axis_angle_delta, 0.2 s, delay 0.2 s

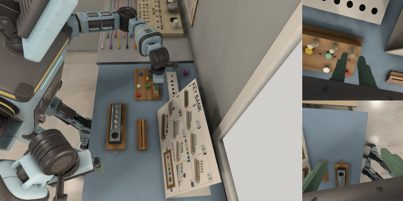R 394 -331 305, 0 -1 -100, -87 -50 0, 110. L 535 209 94, -1 0 -100, 24 -97 0, 22. Base. Camera 609 -436 920, -9 55 -83, 98 19 2

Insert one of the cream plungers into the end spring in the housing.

right position: 0.0 0.0 0.0
left position: 0.1 0.0 -2.4
base: 0.0 0.0 0.0
